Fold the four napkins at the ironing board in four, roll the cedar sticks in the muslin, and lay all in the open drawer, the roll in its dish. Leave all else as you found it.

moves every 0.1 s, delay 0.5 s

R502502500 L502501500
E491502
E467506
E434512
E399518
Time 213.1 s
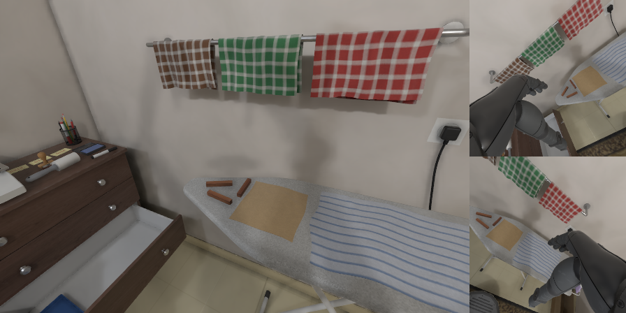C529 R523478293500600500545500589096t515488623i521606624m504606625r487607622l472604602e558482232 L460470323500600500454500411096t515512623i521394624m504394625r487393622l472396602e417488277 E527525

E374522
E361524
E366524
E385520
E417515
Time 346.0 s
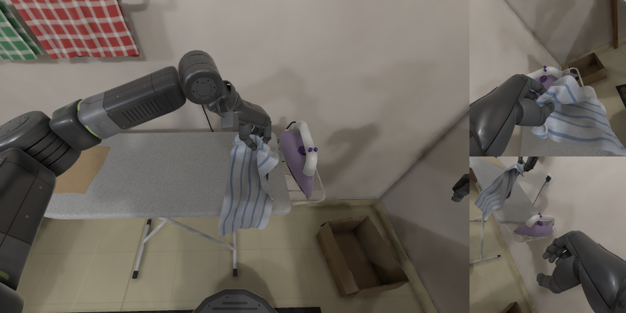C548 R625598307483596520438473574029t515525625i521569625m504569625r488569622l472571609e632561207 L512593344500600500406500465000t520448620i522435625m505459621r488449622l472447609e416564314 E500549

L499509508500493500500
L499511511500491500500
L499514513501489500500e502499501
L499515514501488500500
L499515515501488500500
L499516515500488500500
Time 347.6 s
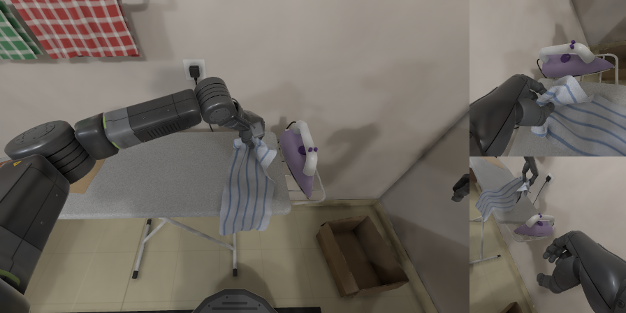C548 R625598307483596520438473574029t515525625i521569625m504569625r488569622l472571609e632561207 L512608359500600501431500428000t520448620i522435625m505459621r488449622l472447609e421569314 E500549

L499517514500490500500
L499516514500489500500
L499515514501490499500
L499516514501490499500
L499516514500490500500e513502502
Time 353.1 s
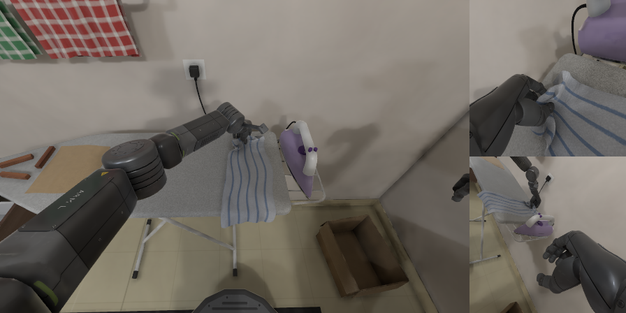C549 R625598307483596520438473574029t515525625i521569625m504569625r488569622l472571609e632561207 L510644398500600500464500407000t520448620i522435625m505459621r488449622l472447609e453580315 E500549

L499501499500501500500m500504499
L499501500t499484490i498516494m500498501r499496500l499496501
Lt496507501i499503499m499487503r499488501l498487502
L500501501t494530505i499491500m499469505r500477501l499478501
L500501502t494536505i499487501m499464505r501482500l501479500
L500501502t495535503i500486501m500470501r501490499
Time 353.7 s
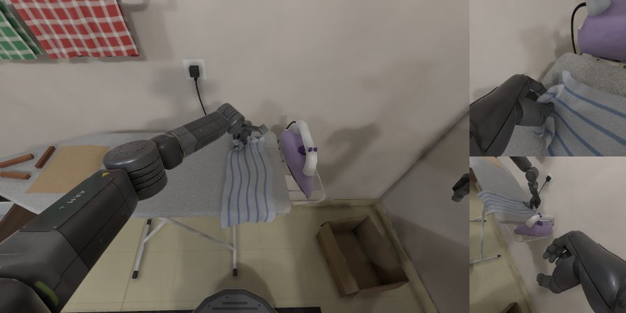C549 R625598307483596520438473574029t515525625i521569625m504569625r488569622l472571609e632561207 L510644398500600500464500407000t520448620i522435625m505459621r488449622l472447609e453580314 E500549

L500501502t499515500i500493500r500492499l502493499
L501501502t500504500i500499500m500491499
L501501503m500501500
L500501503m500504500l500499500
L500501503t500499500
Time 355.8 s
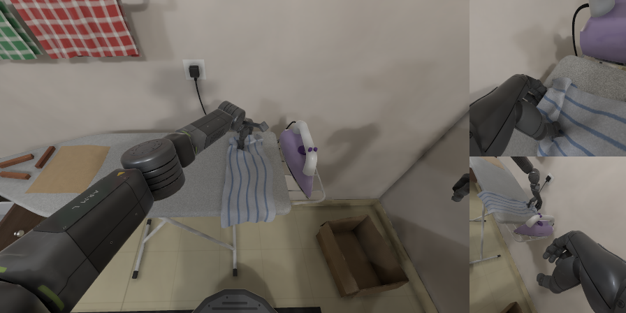C548 R625598307483596520438473574029t515525625i521569625m504569625r488569622l472571609e632561207 L511644401500600500463500407045t515483624i521424625m504423625r487426622l473424610e462578314 E500549

L499496500t500502500
L499489499501499499500
L498480499502499498500
L496475497503499498500t500504501i500498501m500499501r500494500l500493500
L493471493505499498500t500507501i500495501m500495501r500490500l500490500
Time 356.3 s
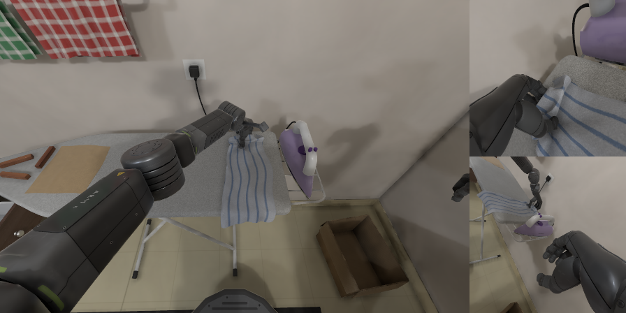C548 R625598307483596520438473574029t515525625i521569625m504569625r488569622l472571609e632561207 L511645401500600500463500407033t516475624i521428625m504427625r487431622l473429610e462579314 E500549

L488470488508499497500i500495500
L481470482510499496500m500497500
L477473476511499496500
L475477471511498495500e444499490
L476482470510499495500
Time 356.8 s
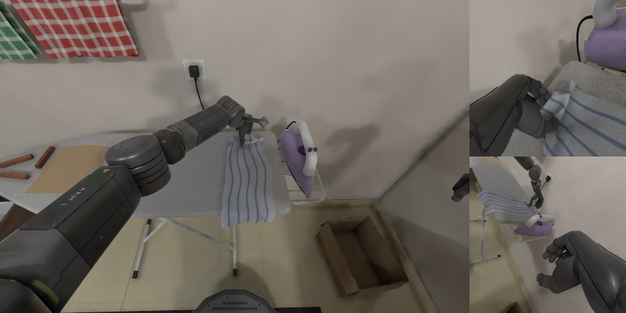C549 R625598307483596520438473574029t515525625i521569625m504569625r488569622l472571609e632561207 L511637401502600503464503407035t515477624i521428625m504427625r487431622l473429610e453577315 E500549

L478486469511500495500
L480489469512500495500
L480491468512500495500
L479492467512500495500
L479493465513500495500
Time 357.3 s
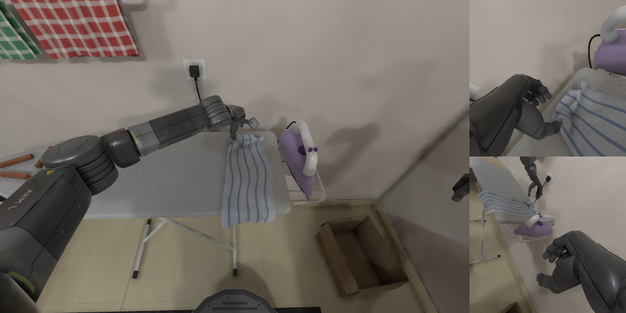C549 R625598307483596520438473574029t515525625i521569625m504569625r488569622l472571609e632561207 L502623392507598520467521408046t515483625i521423625m504423626r487422622l473421610e426577313 E500549

L480495464513500496500e469513470
L481496464512500496500e472511471
L483498467511500496500e476510471
L487501473508500497500
L490501480506501498500
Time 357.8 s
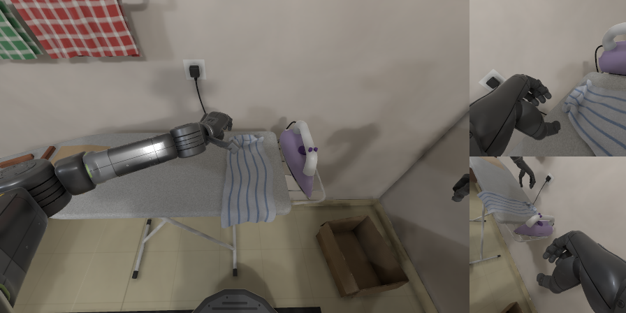C548 R626598307483596520438473574029t515525625i521569625m504569625r488569622l472571609e632561207 L492616377515590540470543415046t515483625i521423625m504423626r487422622l473421610e405583302 E500549

L494502489504501498500
L497502497502500499500
hold
hold
hold
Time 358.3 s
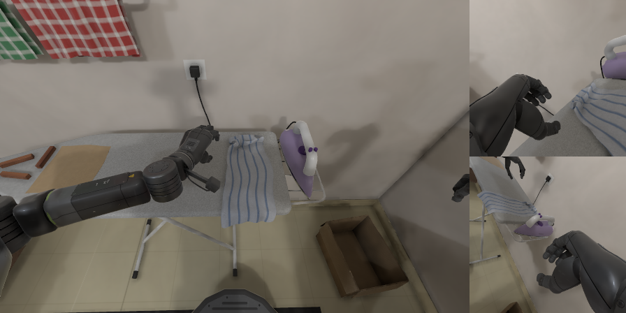C548 R626598307483596520438473574029t515525625i521569625m504569625r488569622l472571609e632561207 L483613361521579558474561425046t515483625i521423625m504423626r487422622l473421610e392590287 E500549

L499502500
hold
B494499500
B482496500
B467493500
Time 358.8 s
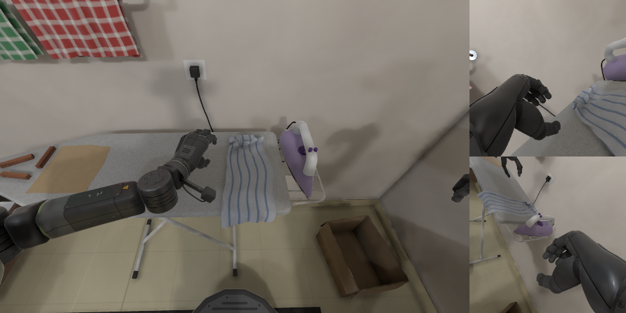C548 R626598307483596520438473574029t515525625i521569625m504569625r488569622l472571609e632561207 L482613358522576561475564428046t515483625i521423625m504423626r487422622l473421610e390592284 E500549

B456490500
B450489500
B450489500
B458492500
B470494500
B486497500
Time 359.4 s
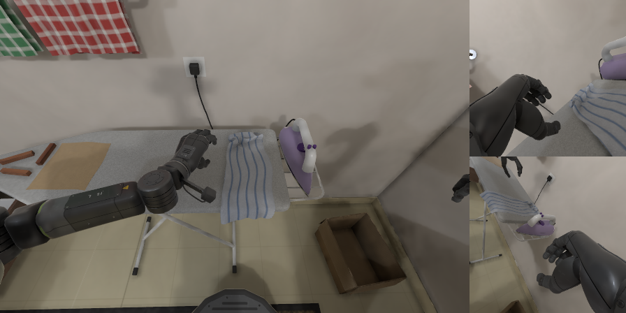C549 R626598306483597520438474574029t515525625i521569625m504569625r488569622l472571609e633561204 L483614357522577560475564427046t515483625i521423625m504423626r487422622l473421610e391592281 E500549

hold
hold
hold
hold
hold
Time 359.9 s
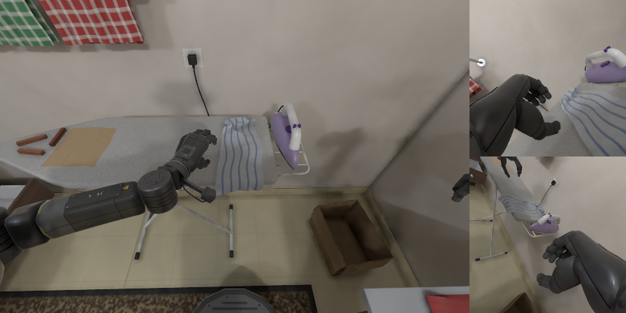C548 R625598308483596521438473574029t515525625i521569625m504569625r488569622l472571609e632561210 L482612359522576561475565428046t515483625i521423625m504423626r487422622l473421610e390592287 E500549

hold
hold
hold
hold
hold
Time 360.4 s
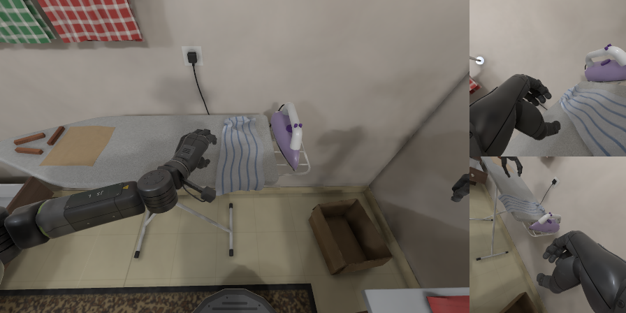C549 R626598306483596520438474574029t515525625i521569625m504569625r488569622l472571609e633561206 L482613358522577560475564428046t515483625i521423625m504423626r487422622l473421610e391592283 E500549

hold
R499501500499500499500
R499502502498500498500
R499504504497500496500
R499505506496500494500
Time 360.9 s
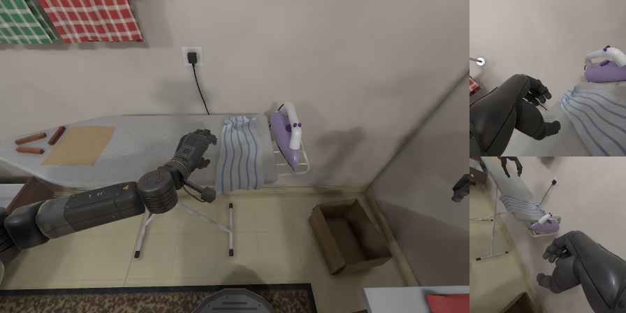C548 R626598307483596520438473574029t515525625i521569625m504569625r488569622l472571609e632561207 L482613358522576561475564428046t515483625i521423625m504423626r487422622l473421610e390592284 E500549

R499506508494500491500
R498507510493500489500e507485515
R497509512493499488500e507484517
R495511514493499487500e508485521
R494511518494499486500e507487524
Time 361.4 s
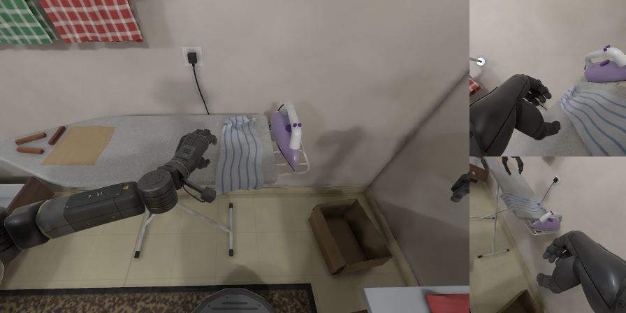C548 R626599307485597518437477574029t515525625i521569625m504569625r488569622l472571609e633560208 L482613358522576561475564428046t515483625i521423625m504423626r487422622l473421610e390592284 E500549

R491513520495498485500e507487527 Le500498501
R487514523496497485500e506490530
R482516525498497485500e505494534
R477517528500496486500e503499536
R471519530502496488500e502503537 L499501500
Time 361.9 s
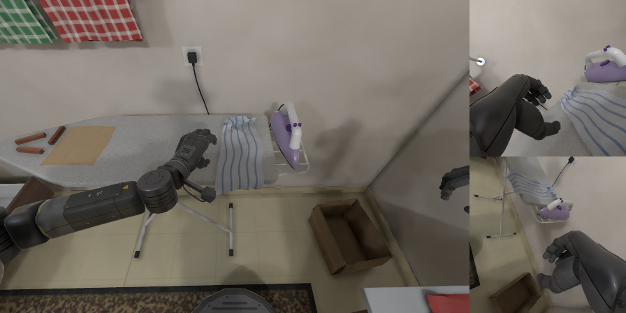C548 R626602312504600507434497575029t515525625i521569625m504569625r488569622l472571609e636554216 L482613358522576561475565428046t515483625i521423625m504423626r487422622l473421610e390592284 E500549

R463522530504495490500e501508538
R457522529507494493500e499512536
R450524527509494496500e497519534 Le500500501
R444523523510494500500e495526531
R435524520512495504500e493534529
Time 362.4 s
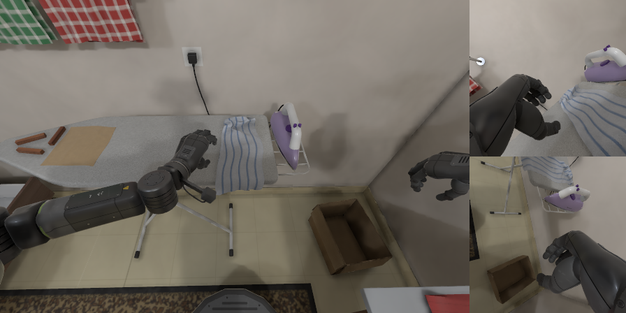C548 R620610323529596502433518572029t515525625i521569625m504569625r488569622l472571609e639550232 L482613358522576561475564428046t515483625i521423625m504423626r487422622l473421610e391592284 E500549

R429523516513495508500e491538525
R433516511513496511500e489538518
R435512505512498514500e488540511
R438508501512499516500e486543505
R442503498511501518500e485543499
